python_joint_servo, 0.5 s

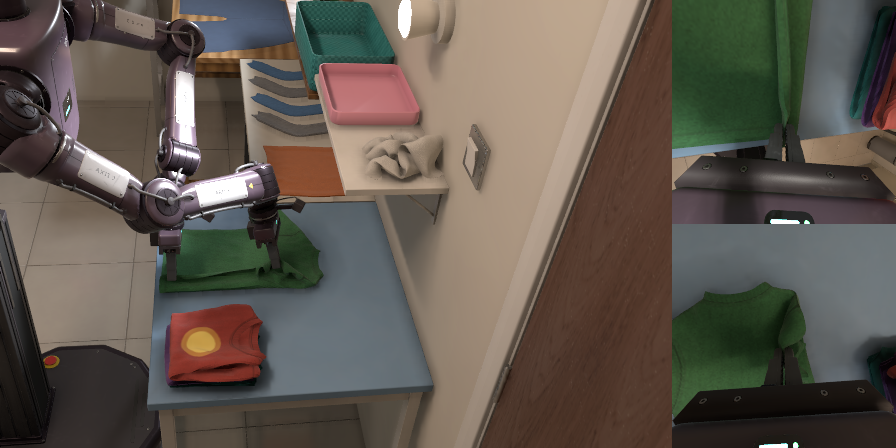R joints 46 -4 -60 44 -53 -68 -70, 552 0 49, 23 -23 -94, -18 -97 19, 3. L joints 69 21 -122 101 -34 -21 -21, 307 -17 36, -1 -33 -95, -1 -95 33, 4. Torso joints 831. Base. Camera 410 -1249 1203, 17 76 -63, 99 -14 9
right.servo_j([0.806, -0.073, -1.048, 0.764, -0.925, -1.180, -1.214])
right.gripper.move(0.003)
left.servo_j([1.205, 0.370, -2.136, 1.763, -0.588, -0.358, -0.375])
left.gripper.move(0.004)
torso.move(0.831)
base.move(0.000, 0.000, 0.000)

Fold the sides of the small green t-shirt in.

right.servo_j([0.814, -0.137, -1.110, 0.642, -0.798, -1.156, -1.232])
left.servo_j([1.184, 0.404, -2.174, 1.750, -0.475, -0.337, -0.454])
